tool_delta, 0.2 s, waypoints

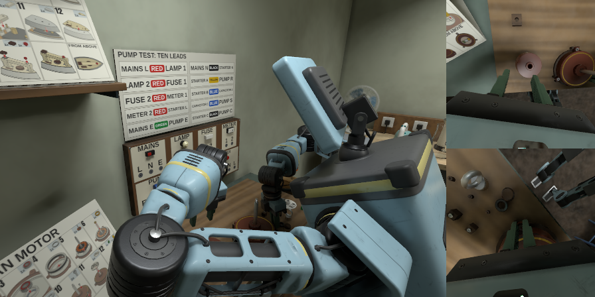R 210 593 809, 16 99 -1, 31 -6 -95, 10. L -58 432 610, -14 97 21, 84 0 54, 45. Base. Camera 651, 0 33 94, 100 -1 0

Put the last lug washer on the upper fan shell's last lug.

R500500501499500501509 L500500499 B499500500
